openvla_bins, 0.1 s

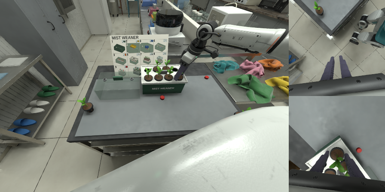R 218 -129 607, -13 52 84, -68 57 -46, 61. L -425 142 192, 0 62 78, 83 45 -35, 20. Base. Head -23 52. Camera 530, 0 -62 -78

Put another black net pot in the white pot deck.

128 125 124 128 128 128 139 128 128 128 128 128 128 39 128 128 128 128 128
